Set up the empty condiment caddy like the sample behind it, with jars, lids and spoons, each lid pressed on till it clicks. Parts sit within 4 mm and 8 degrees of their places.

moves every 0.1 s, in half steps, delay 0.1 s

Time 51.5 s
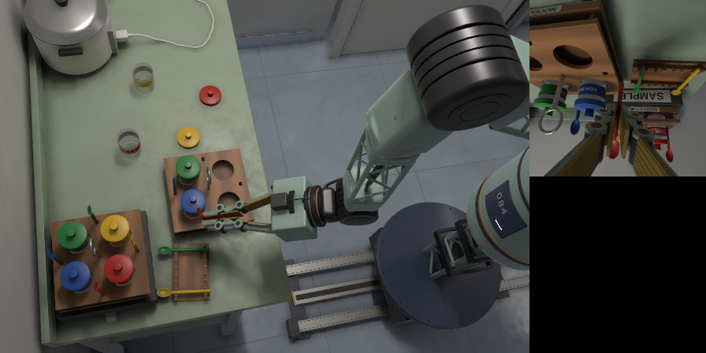C566 R506787346412548502496495400006e579627345

R517506525510504539500
R519510524510504537500
R516516521508504529500
R507522513
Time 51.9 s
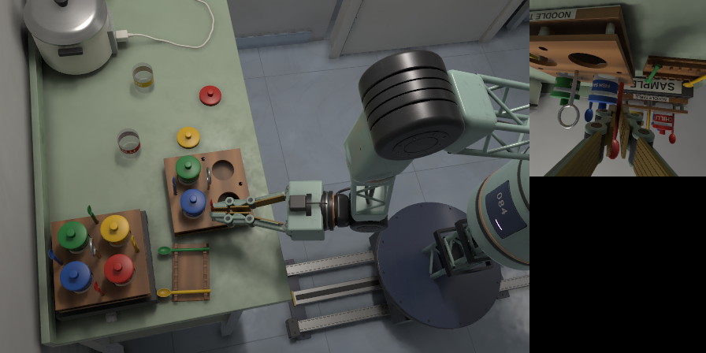C566 R511788352403524505494500400006e567652343

R502518506
hold
R500506500501500502500
hold
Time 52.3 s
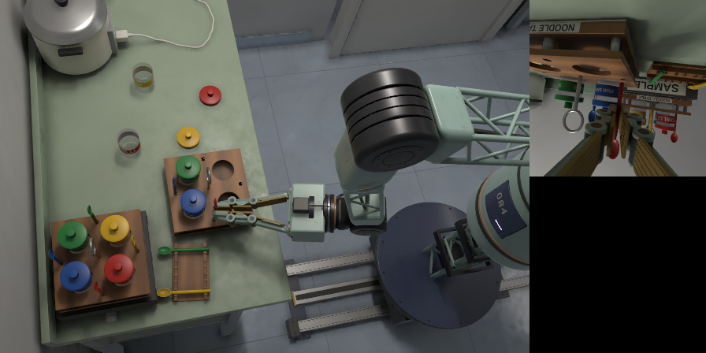C566 R511790352402521506494500400006e565658343

hold
R498502499
R498504499
R499508498
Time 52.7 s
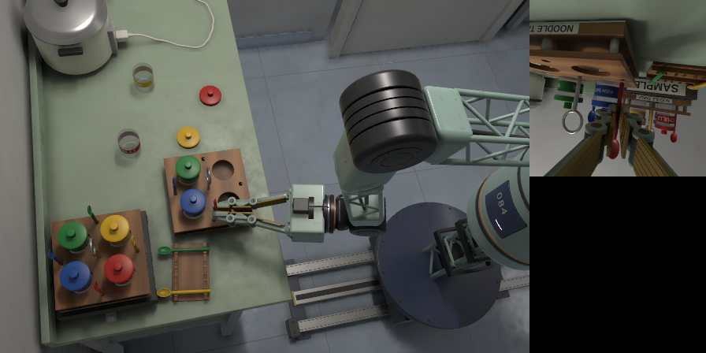C566 R511791352402521506494500400006e565659343

R499510498
R499512498
R500512500
R500512500
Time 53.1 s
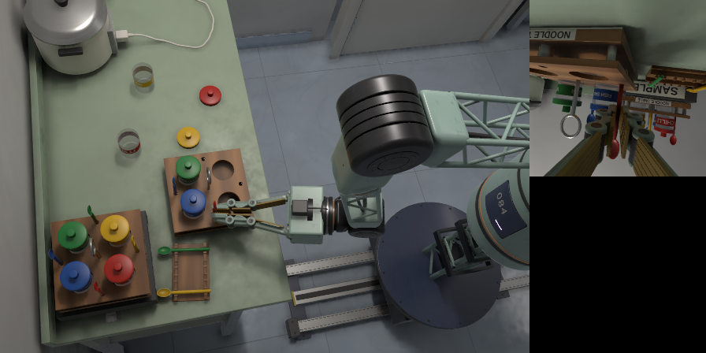C566 R511793352402521506494500400006e565661342

R500512500
R500512500
R500512500
R500512500
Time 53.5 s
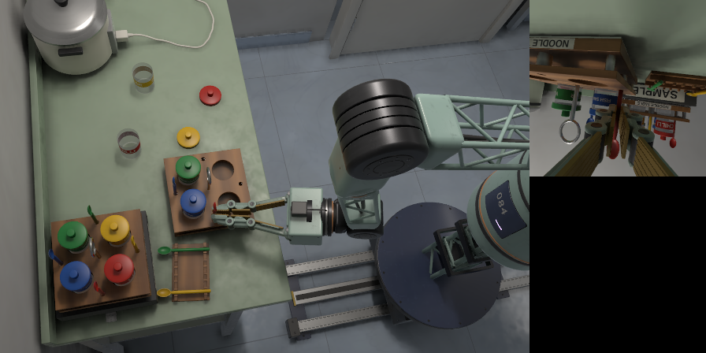C566 R511796352402520506494500400006e564664342

R500512500
R500512500
R500512500
R500510500
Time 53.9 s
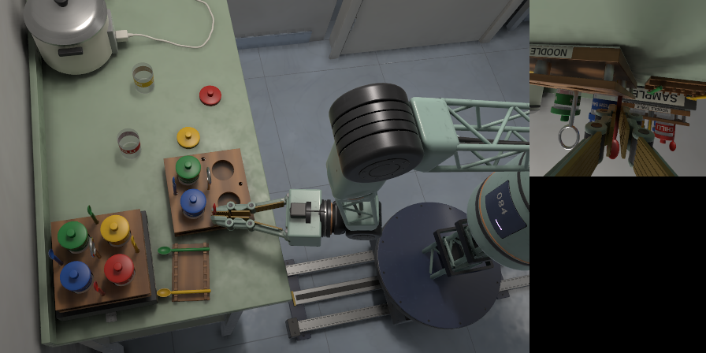C566 R511798352402520506494500400006e563666342

hold
hold
R500500500
hold
R500500500500500500500
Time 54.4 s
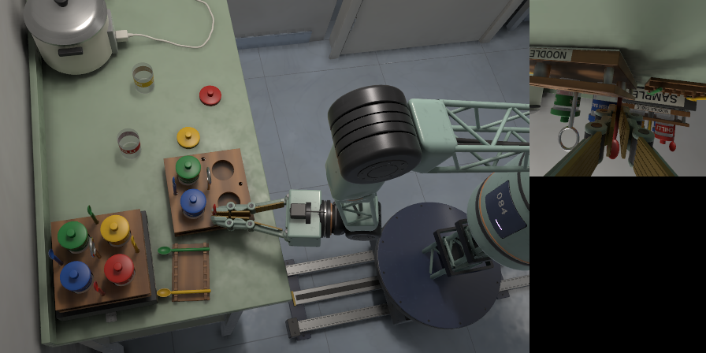C566 R511798352402520506494500400006e563667342

hold
R500500500500500500518
hold
hold
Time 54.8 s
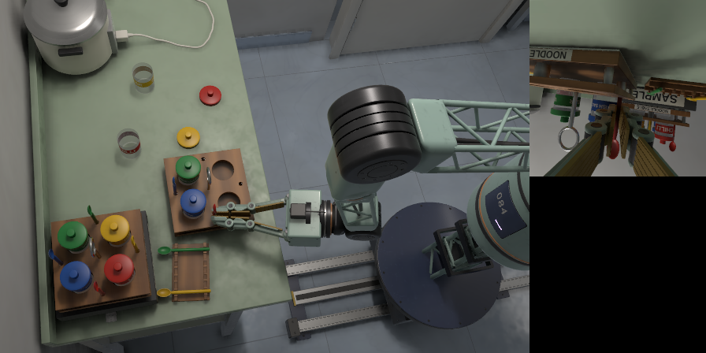C566 R511798352402520506494500400008e563667342

hold
hold
hold
hold
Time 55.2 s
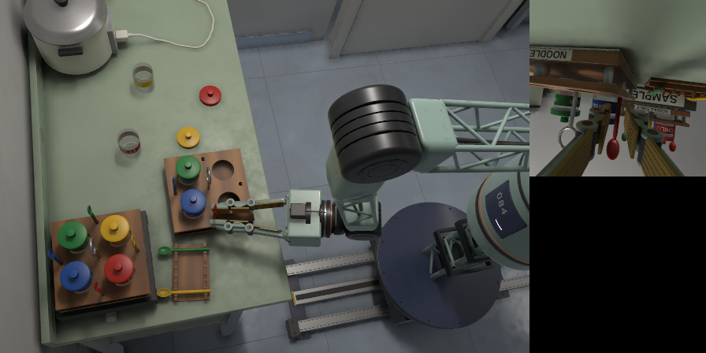C566 R511798352402520506494500400025e563667342

hold
hold
hold
hold
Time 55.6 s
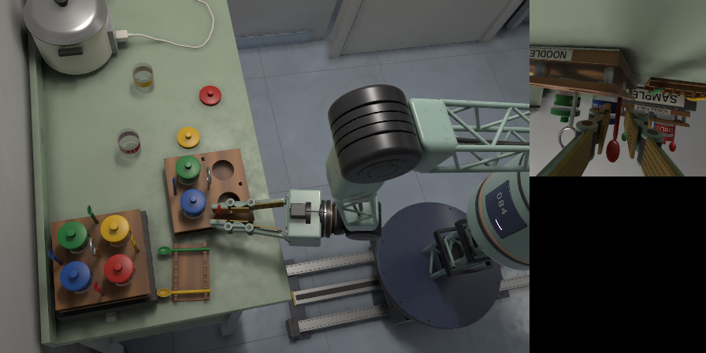C566 R511798352402520506494500400025e563667342

hold
R502504499501500504500
R506506498500500508500
R504506499500500508500
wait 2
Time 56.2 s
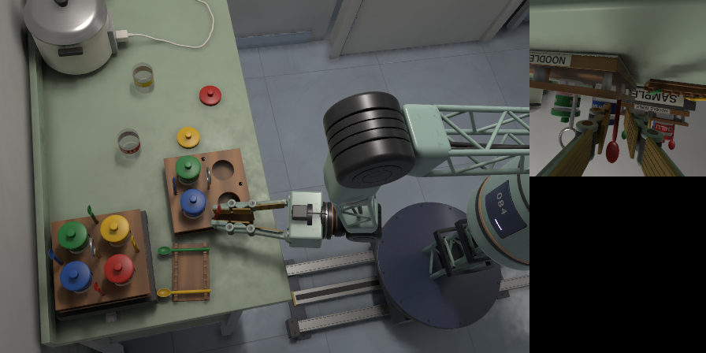C566 R511799352402516506494500400025e562672341

hold
R500500500500500500482
hold
hold
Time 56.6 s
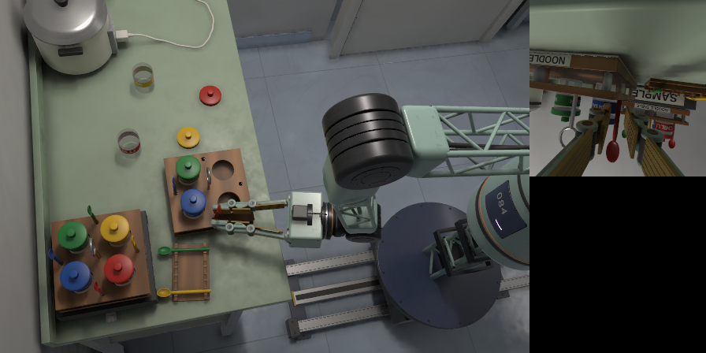C566 R511799352401516506494500400022e562672341

hold
hold
hold
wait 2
R498498501500500492500
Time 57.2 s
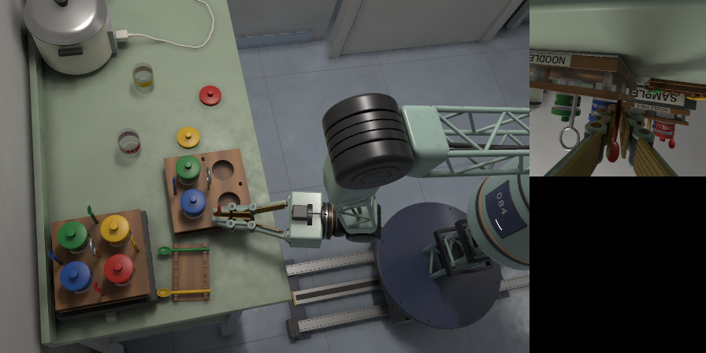C566 R511799352401516506494500400007e562672341

R494496502500500485500
R496496501499500488500
hold
R500502500
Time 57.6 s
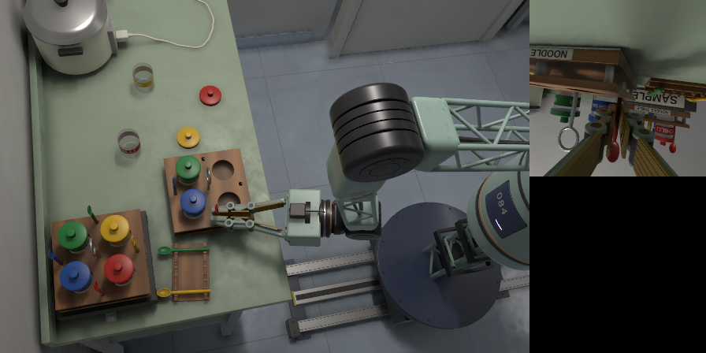C566 R511798352403523506494500400007e563665342

R498504501
hold
hold
R498500501501500496500
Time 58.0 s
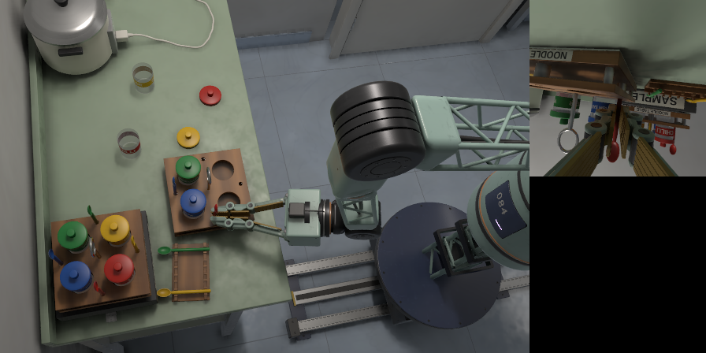C566 R510799352403523506494500400007e563665342

R498496501500500494500
R500496500500500494500
hold
R500504500
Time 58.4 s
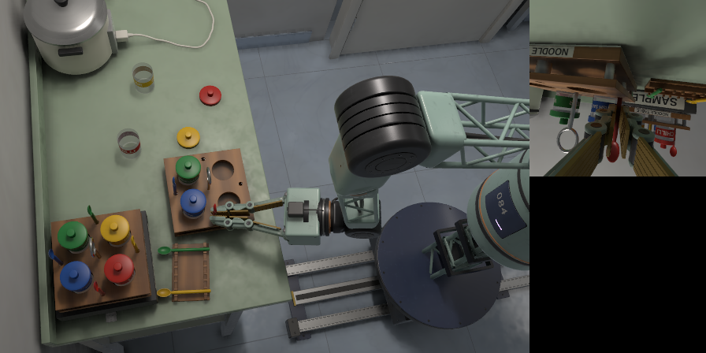C566 R510798352404526506494501400007e564662342

R498506501
hold
hold
R500504500
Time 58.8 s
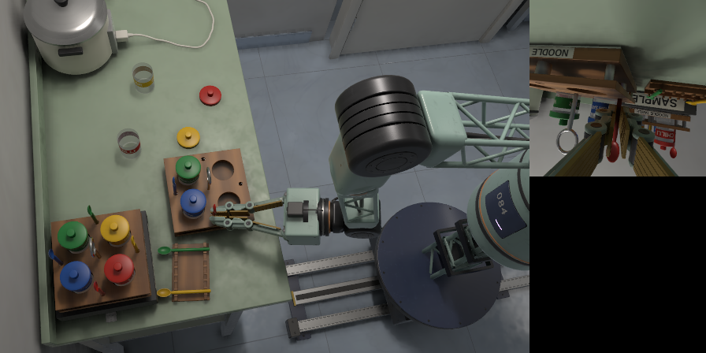C566 R510798352404526506494501400007e564662343

hold
hold
R500500500
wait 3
R500500500500500500518
hold
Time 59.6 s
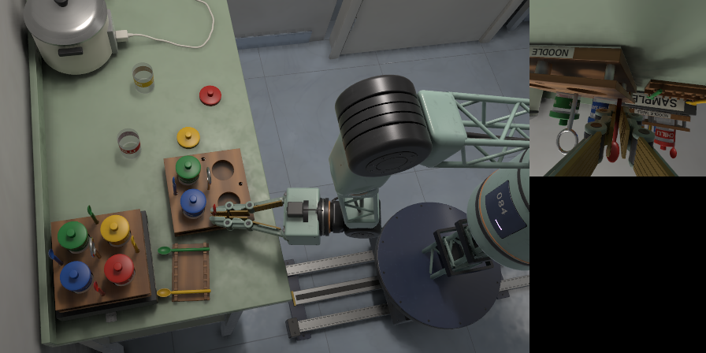C566 R510798352404526506494501400007e564661343

hold
hold
hold
hold
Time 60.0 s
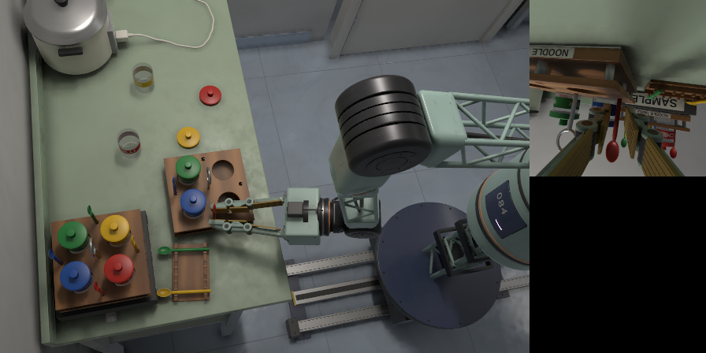C566 R510798352404526506494501400025e564662343

hold
hold
hold
hold
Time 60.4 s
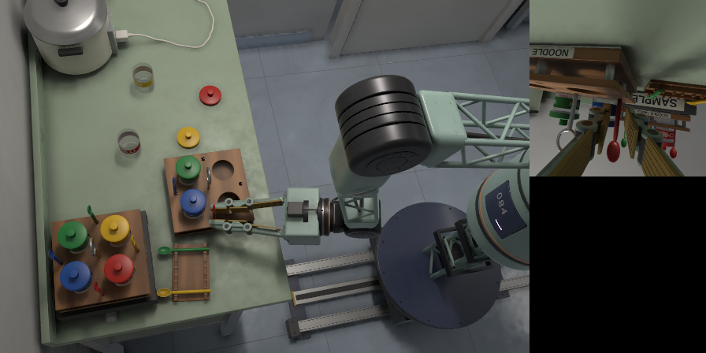C566 R510798352404526506494501400025e564662343

hold
hold
hold
hold
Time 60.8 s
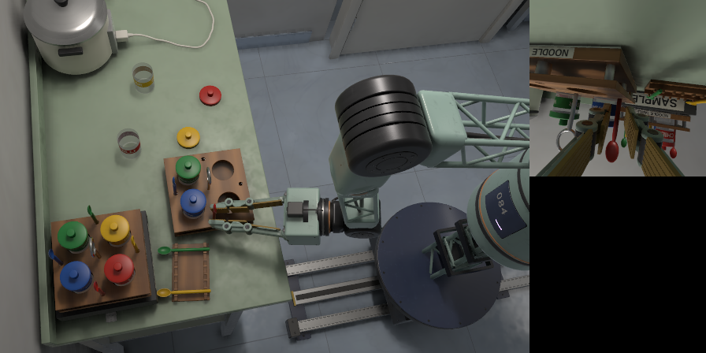C566 R510798352404526506494501400025e564662343

hold
R512500499
R524500496499500498500
R530500490498500486500
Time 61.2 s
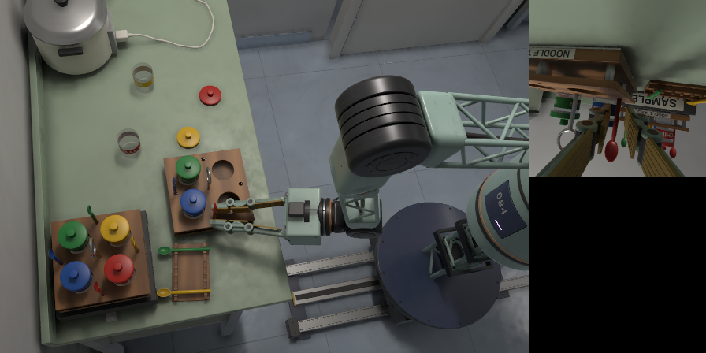C566 R513798352404527506494501400025e564662342

R528498482497498472500
R527494476494498462500
R520494474493498458500
R509494471493498458500
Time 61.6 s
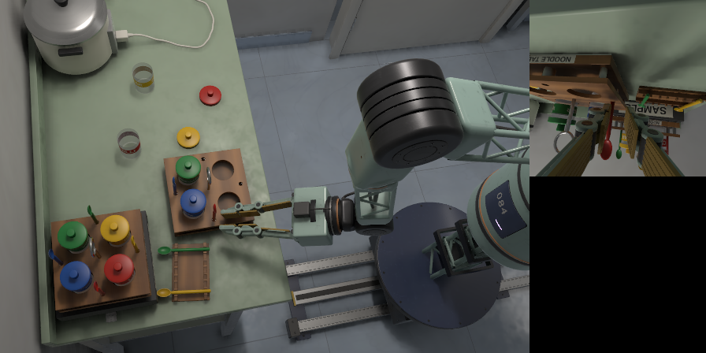C566 R518798347411546504495499400025e572643340

R501492471493496458500
R492490471494496460500
R485488475494496462500
R479488476494496462500
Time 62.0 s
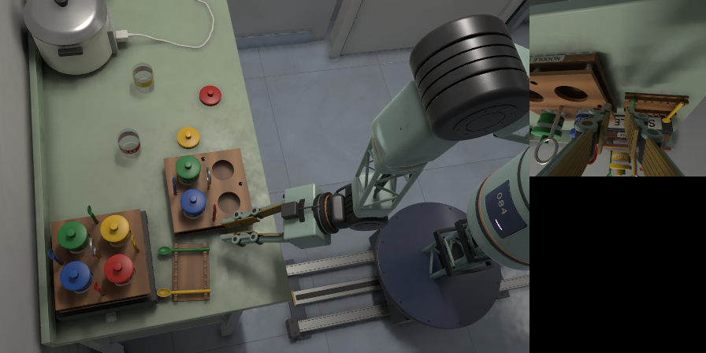C566 R517797341425567500496496400025e583622342

R477486481494496462500
R475488484494496462500
R475490484495494464500
R473492484497494464500
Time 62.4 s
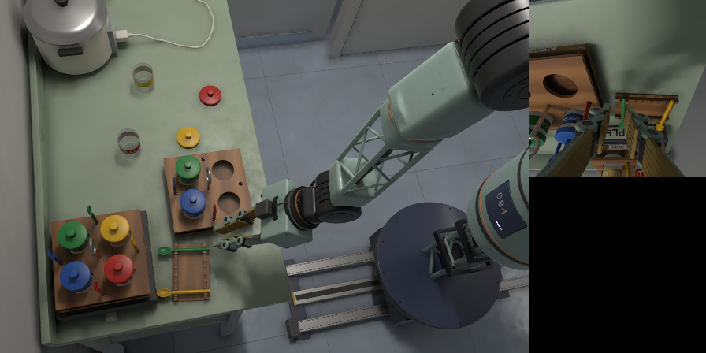C566 R511794338444583497498494400025e590611346

R474492486499494465500
R474492486499494465500
R474494486500494467500
R472496489500496467500
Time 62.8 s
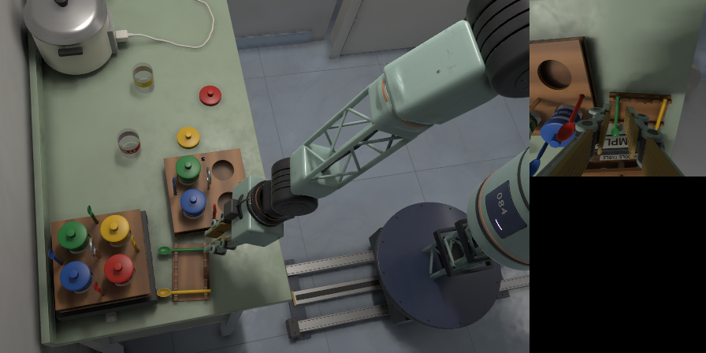C566 R506793335466594495500494400025e590610348

R472496487502496468500
R475498490502494468500
R474502496503494470500
R472504497503494470500
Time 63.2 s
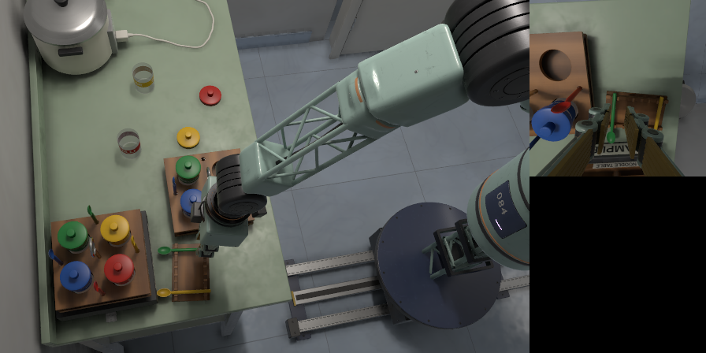C566 R501792333485599496502496400025e587615347

R473506499502496468500
R471508501504496468500
R472510503505496470500
R473516501506496474500
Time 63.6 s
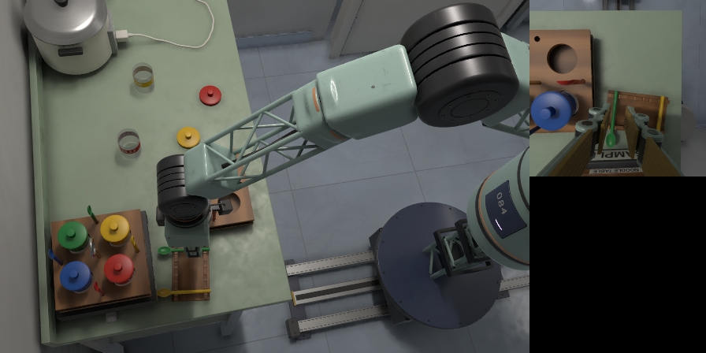C566 R495792333508600499505498400025e578629347

R476520502503496481500
R484522502501498489500
R492520502
hold
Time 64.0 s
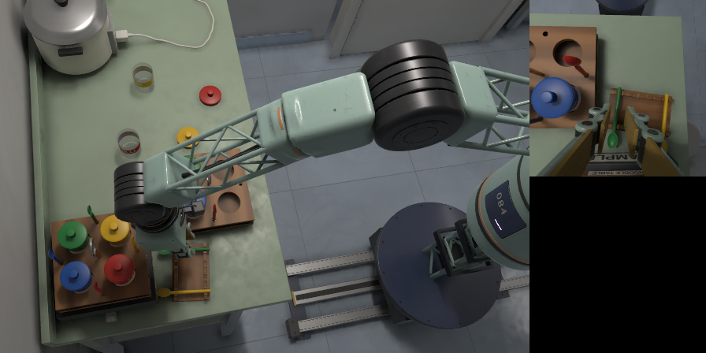C566 R490796334521598501506500400025e569647346

R499506498501500502500
hold
hold
hold
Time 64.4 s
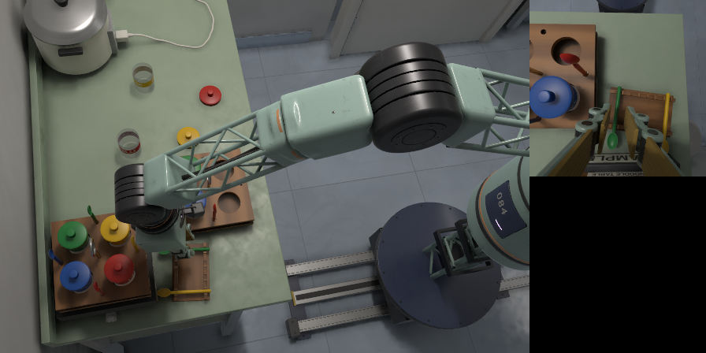C566 R490797334521598501506500400025e569647346

R500488500
R501478498502500499500
R500468494512500499500
R498468486524500496500
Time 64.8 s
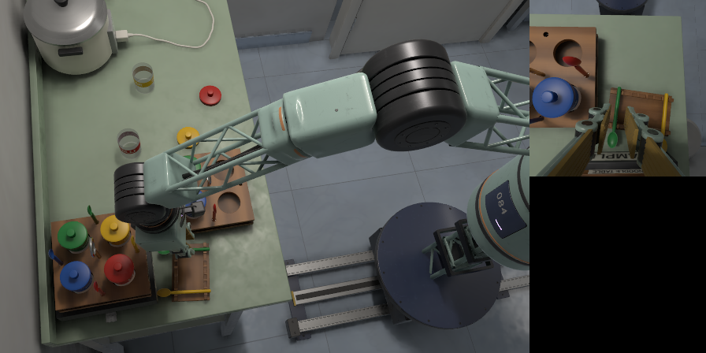C566 R490794334520598502506501400025e570645346

R498474478532502496500
R497488474536502495500
R500504475536500495500
R498520478536500495500
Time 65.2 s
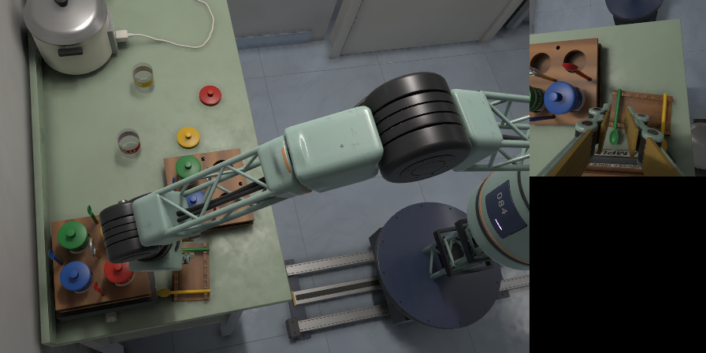C566 R490790329523594524505524403025e570651332

R500530484534500495500
R499536490530500496500
R499534498520500497500
R501524502
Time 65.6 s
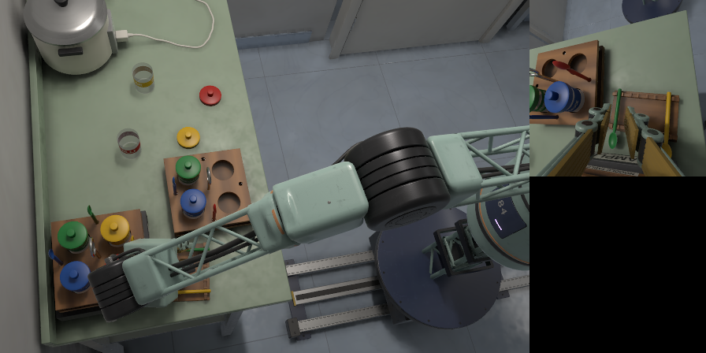C566 R490796326526587541506541409025e568667321

R499512504
hold
hold
hold
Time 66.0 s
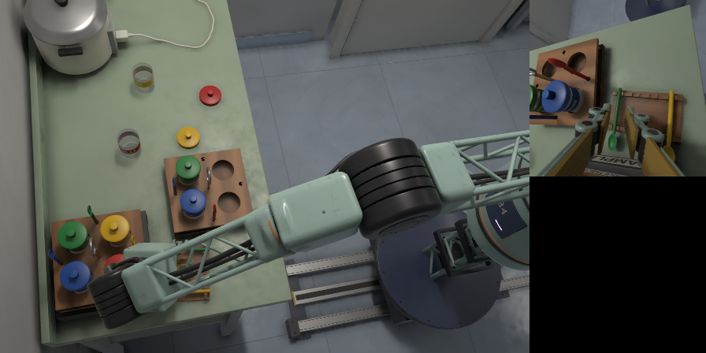C566 R490798327526587542506542410025e567668321

R500516508500500500489
R498534517
R498546523
R499540519
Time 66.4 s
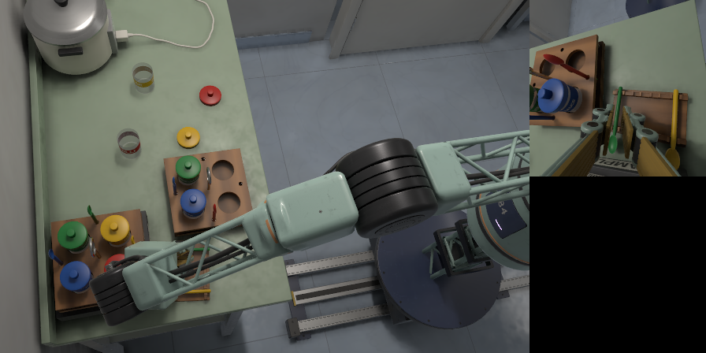C566 R489803330527587542506542410014e566672323

R500530515
R499520511
hold
hold
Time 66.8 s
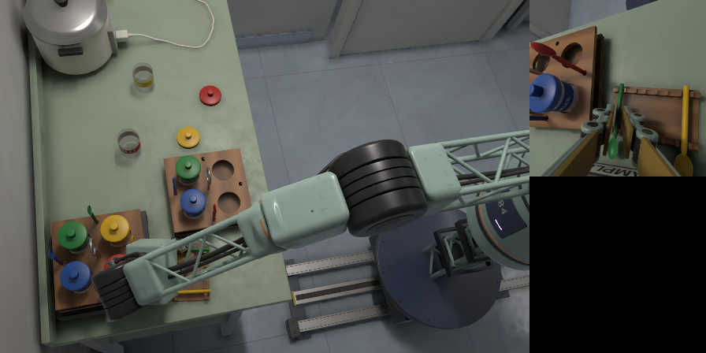C566 R489808332527586542506542410014e565675323

hold
hold
R500500500500500500493
hold
hold
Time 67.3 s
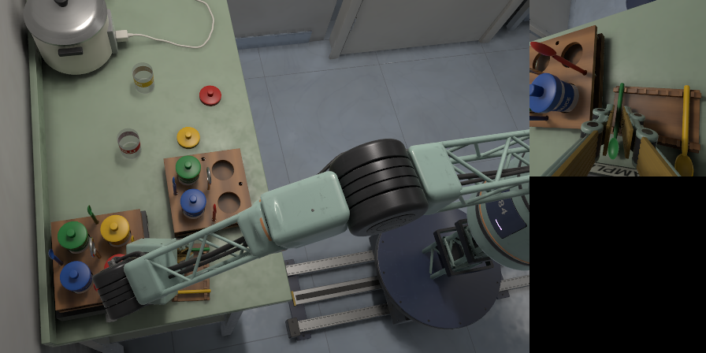C566 R489808332526587542506542410014e565674324

hold
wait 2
R500498500
R501488498
R501474496499500502500
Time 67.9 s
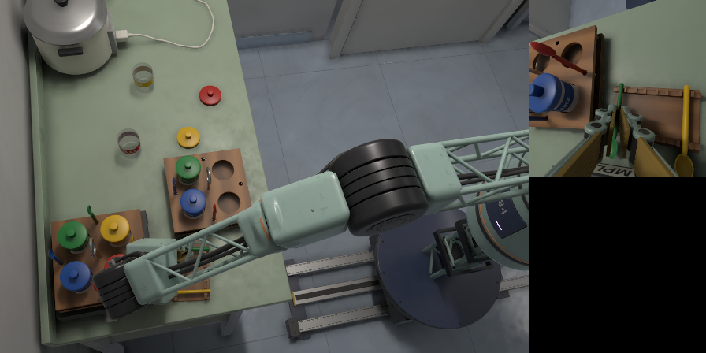C566 R489807332526587542506542410007e565674324

R502458501488500509500
R505448511477502514500
R507442521472506520500
R506444521469508523500
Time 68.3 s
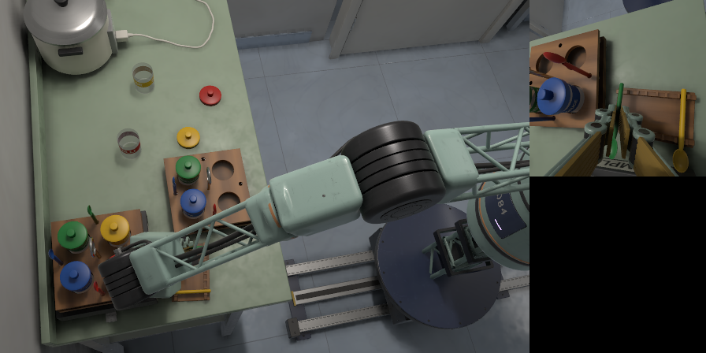C566 R490800333522591536504537407007e568660327

R506444523469508525500
R505442528470510526500
R506444530472512528500
R504446532473514530500
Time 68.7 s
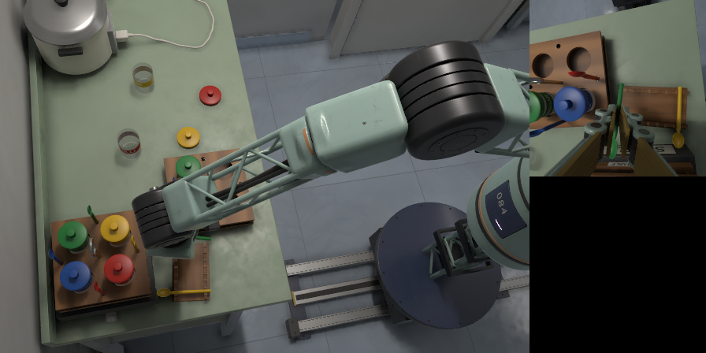C566 R491789337506598517494517402007e577633340

R505448536477516531500
R504448538479516532500
R504452540483516531500
R504454547486518533500
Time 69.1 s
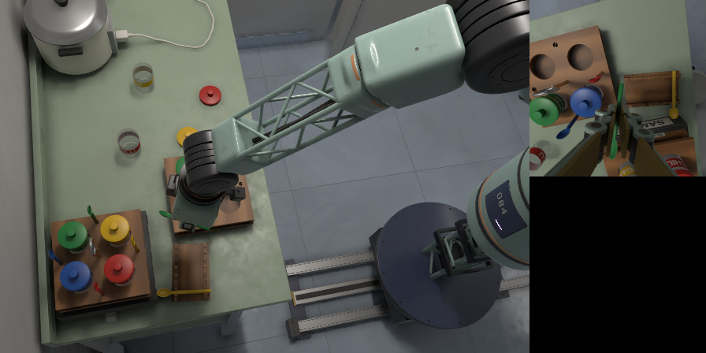C566 R492777345481598500481496402007e591608355

R505460550490518532500
R504462555492520533500
R505468559496520532500
R505474561498522533500
